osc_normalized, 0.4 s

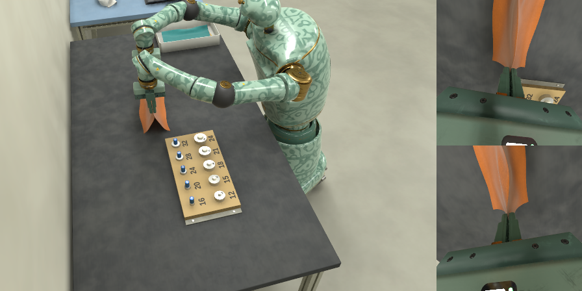R 666 -75 103, 0 1 -100, 100 -8 0, 2. L 684 143 105, 0 0 -100, -100 9 0, 2. Base. Camera 732 1299 1078, -18 -67 -72, -97 26 0

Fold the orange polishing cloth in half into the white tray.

[-0.278, 0.056, 0.178, -0.010, 0.007, -0.286, 1.00, -0.030, 0.005, 0.175, -0.002, 0.003, -0.284, 1.00, 0.000, 0.000, 0.000]
